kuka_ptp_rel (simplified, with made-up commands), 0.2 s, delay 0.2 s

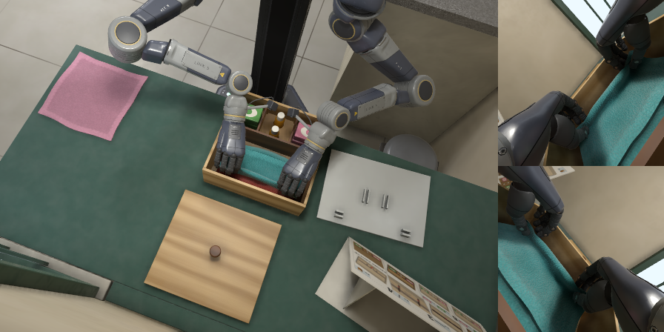R joints 15 87 -110 107 18 -74 93, 507 29 68, 41 -1 -91, 86 32 39, 7, tips 15 36 124, 21 58 126, 4 58 125, -13 57 122, -29 60 110. L joints 75 57 -97 119 23 -49 30, 508 194 67, 41 0 -91, -85 35 -39, 11, tips 16 -35 123, 21 -61 125, 4 -61 125, -12 -60 121, -27 -62 109. Torso joints 503. Base. Camera 896 139 1130, -36 -6 -93, -32 94 7

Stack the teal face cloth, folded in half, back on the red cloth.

R: PTP_REL {A1 -0.22, A2 1.11, A3 0.63, A4 0.48, A5 2.44, A6 -0.09, A7 -0.21}
R: GRIP(26.2)
R: SET_thumb({thumb_x 0.0, thumb_y -3.9, thumb_z -0.3})
R: SET_index({index_x -0.4, index_y 3.5, index_z 0.1})
R: SET_middle({middle_x 0.4, middle_y 4.8, middle_z -0.7})
R: SET_ring({ring_x 0.2, ring_y 5.9, ring_z -0.2})
R: SET_little({little_x 0.0, little_y 5.9, little_z 0.6})
L: PTP_REL {A1 -0.14, A2 0.93, A3 0.64, A4 0.87, A5 1.71, A6 -1.44, A7 0.18}
L: GRIP(30.8)
L: SET_thumb({thumb_x 0.1, thumb_y 2.7, thumb_z 0.1})
L: SET_index({index_x 0.0, index_y -3.5, index_z 0.2})
L: SET_middle({middle_x 0.1, middle_y -3.6, middle_z 0.1})
L: SET_ring({ring_x 0.0, ring_y -2.4, ring_z -0.1})
L: SET_little({little_x 0.3, little_y -2.9, little_z 0.1})
SET_torso({t1 -1.9})
